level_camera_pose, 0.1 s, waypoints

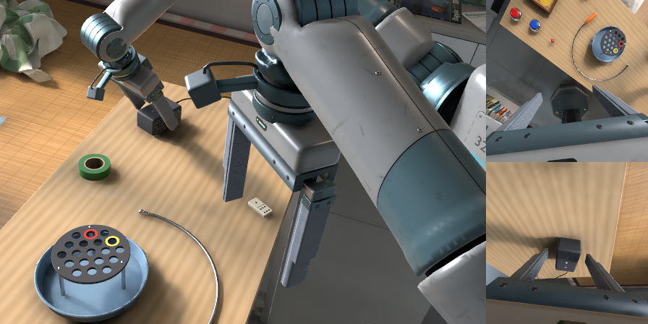R -110 716 1030, 32 87 39, -78 0 63, 95. L 74 448 438, 0 100 0, -47 0 88, 128. Camera 755, 7 63 78, 99 -12 0
R472679508532587539422500563095 L519612360500600500453500588128

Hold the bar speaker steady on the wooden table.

R472683508532586539422500563095
